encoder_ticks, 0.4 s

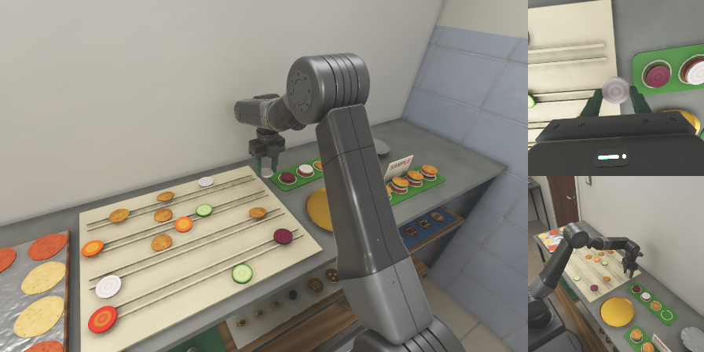R joints 4 50 59 0 73 -4, 669 -108 76, -4 0 -100, 0 -100 0, 50. Torso joints 411. Base. Camera 46 276 601, 69 -41 -60, -49 -87 3
2094,2618,2720,2048,2877,2003,50,411,0,0,2048

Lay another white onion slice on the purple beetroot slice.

2176,2646,2698,2046,2847,1921,48,411,0,0,2048
